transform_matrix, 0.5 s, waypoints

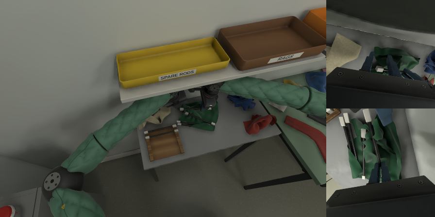R 798 -68 52, 0 6 -100, 98 -17 -1, 7. L 848 44 43, 14 -34 -93, 0 -94 34, 37. Base. Camera 417 211 748, 52 -9 -85, -21 -98 -3
right matrix: 0.174 0.985 0.001 0.798 0.983 -0.174 0.057 -0.068 0.056 -0.009 -0.998 0.052; gripper: 0.007
left matrix: 0.991 -0.001 0.136 0.848 0.045 -0.941 -0.336 0.044 0.128 0.339 -0.932 0.043; gripper: 0.037
base: 0.000 0.000 0.000

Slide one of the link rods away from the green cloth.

right matrix: 0.174 0.985 0.001 0.798 0.983 -0.174 0.056 -0.068 0.056 -0.009 -0.998 0.052
left matrix: 0.992 0.001 0.128 0.849 0.032 -0.970 -0.242 0.033 0.124 0.245 -0.962 0.019
